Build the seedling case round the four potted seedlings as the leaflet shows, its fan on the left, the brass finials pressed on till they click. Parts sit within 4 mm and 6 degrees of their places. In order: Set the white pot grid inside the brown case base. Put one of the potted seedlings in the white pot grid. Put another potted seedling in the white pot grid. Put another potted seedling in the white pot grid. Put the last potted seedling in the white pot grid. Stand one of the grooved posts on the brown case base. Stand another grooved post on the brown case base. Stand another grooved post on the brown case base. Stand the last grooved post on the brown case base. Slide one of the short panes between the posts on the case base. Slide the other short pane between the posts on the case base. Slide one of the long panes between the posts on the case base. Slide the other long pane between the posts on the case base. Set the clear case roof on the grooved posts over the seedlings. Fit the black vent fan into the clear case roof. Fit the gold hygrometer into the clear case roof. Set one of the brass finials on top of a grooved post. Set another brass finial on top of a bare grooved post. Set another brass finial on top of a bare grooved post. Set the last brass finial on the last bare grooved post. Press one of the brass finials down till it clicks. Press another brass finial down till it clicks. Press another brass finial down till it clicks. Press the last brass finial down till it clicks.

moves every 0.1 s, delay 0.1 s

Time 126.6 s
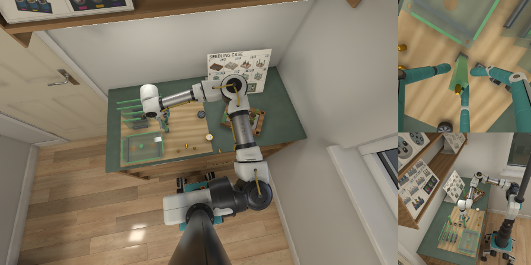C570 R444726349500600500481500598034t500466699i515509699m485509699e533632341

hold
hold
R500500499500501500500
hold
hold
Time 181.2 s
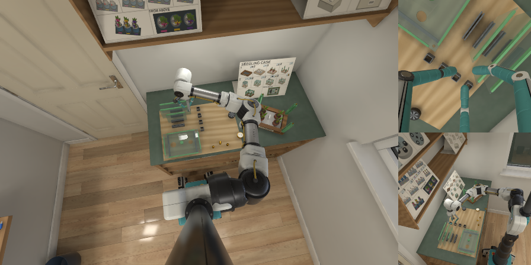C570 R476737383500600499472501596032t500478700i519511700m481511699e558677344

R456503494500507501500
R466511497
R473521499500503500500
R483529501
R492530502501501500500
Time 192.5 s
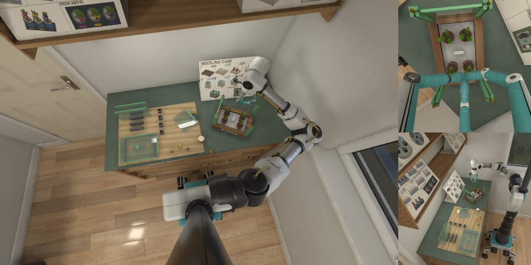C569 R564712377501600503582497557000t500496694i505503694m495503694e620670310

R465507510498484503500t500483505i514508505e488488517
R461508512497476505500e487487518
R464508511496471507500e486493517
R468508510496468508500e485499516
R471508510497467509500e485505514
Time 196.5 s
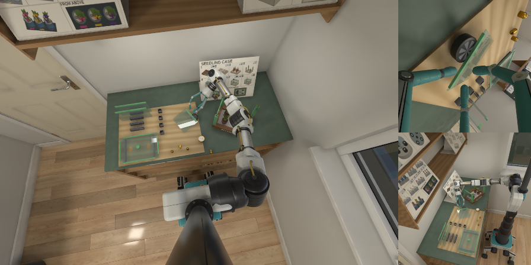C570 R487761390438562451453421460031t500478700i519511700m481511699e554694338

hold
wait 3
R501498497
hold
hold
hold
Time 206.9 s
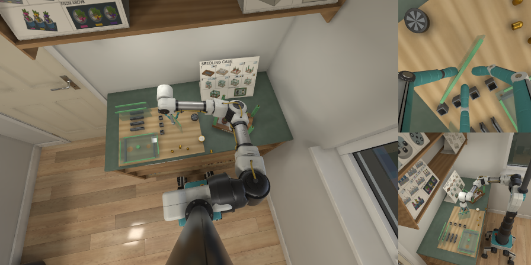C570 R456743363500600500422500437023t500483700i515509700m485509699e545681343

Rt500517494i485492494m515491494
Rt500517493i486491493m513490493
Ri488489493m512489493
hold
Ri490488494m510488494
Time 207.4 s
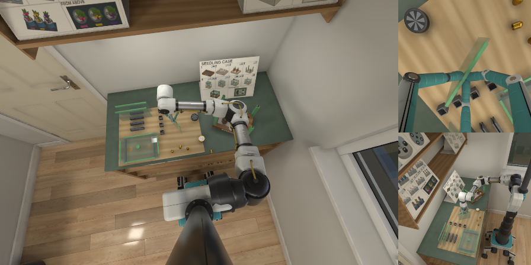C570 R456743363500600500422500437003t500492696i505506696m495506695e545681343

Ri491489494
Ri491489495
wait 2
R499490499
R499481499
R499470499e501481505
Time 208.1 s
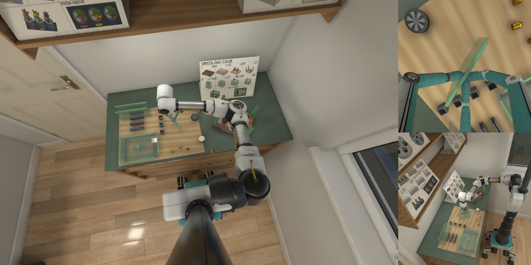C570 R456742363500600500422500437003t500492696i505505696m495505695e545681343

R500461499e502467508
R507451499500501499500e509458509
R517444499500503499500e518447509
R534446499500506500500e535455505
R548451500499509500500e548455501
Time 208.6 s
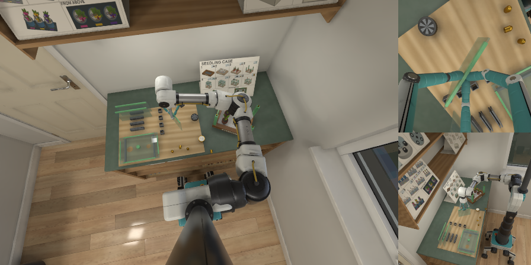C570 R460725363500600500421500438003t500492696i505505696m495505695e548668346

R559457500499512500500e557460496
R563460500498515500500e559466492
R565463499498516500500e560474487
R565465499498516499500
R566466500498516499500
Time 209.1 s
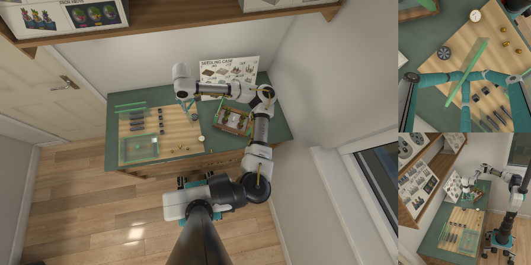C570 R486707364500600499410499456003t500492696i505505696m495505695e573651343

R567470500498517499500e560473475
R568471500499517499500e558473472
R569472500499517499500e557479469
R569475499498516499500e553489468
R570477500498516499500e551494466
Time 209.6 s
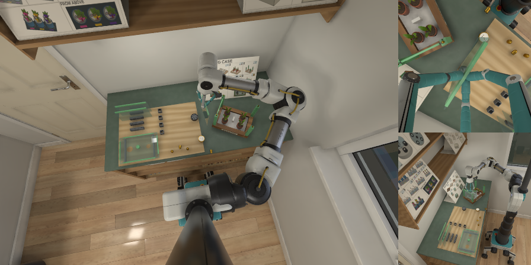C569 R510697365500600497403499475003t500492696i505505696m495505695e592643336

R570480500498516499500
R571482500499517499500
R572484499499517499500
R572485500499517499500
R573488500499516499500
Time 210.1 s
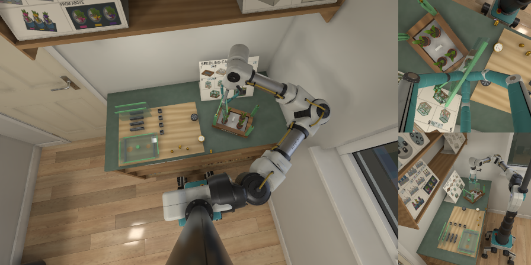C569 R539690365499600495400499498003t500492696i505505696m495505695e611642322

R573490500498516498500
R573493500498516498500e531504461
R572495500498516498500
R570497500499515499500
R567498499499514499500
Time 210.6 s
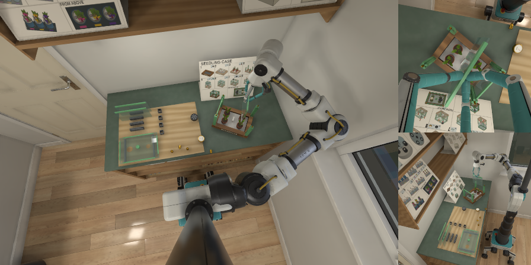C569 R568687366499600493402500521003t500492696i505505696m495505695e624644306

R556500499500511499500
R544503499500507499500
R533513499500505498500
R525524499
R516532499
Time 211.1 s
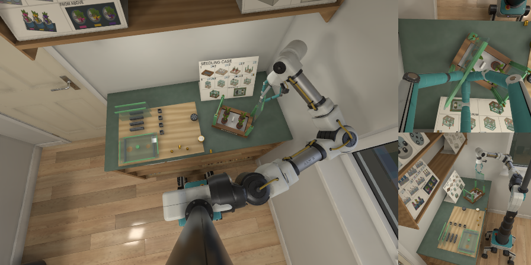C569 R589691367499600492406502533003t500492696i505505696m495505695e631647295

R508533499
R502523498
R500512499
hold
hold
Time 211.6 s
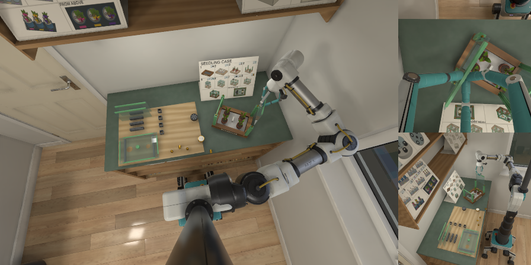C569 R592700367500600492406502534003t500492696i505505696m495505695e632649293

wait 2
R498498498
hold
R495496499499500501500
R493495499
R492495500
R492496499499500500500
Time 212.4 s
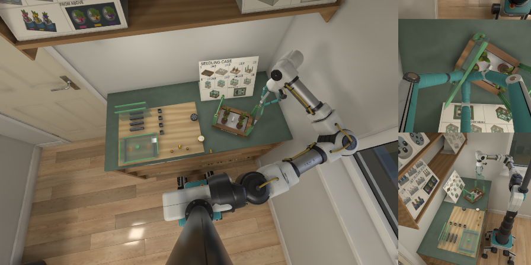C569 R591699367499600492406502534003t500492696i505505696m495505695e632649293

R495498499
hold
R498501499
hold
hold
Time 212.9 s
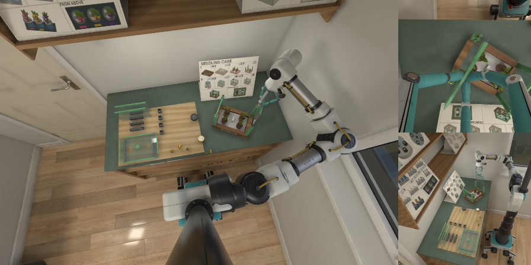C569 R589699367499600491406502534003t500492696i505505696m495505695e631649294

hold
R499499498
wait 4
R498498498
hold
hold
hold
R499498499
hold
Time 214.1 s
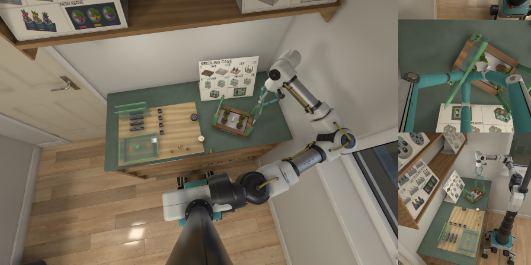C569 R589700367499600491406502534003t500492696i505505696m495505695e631649294

R500499500
R500501499
R499503499
R499504500
R500504500
R500504500
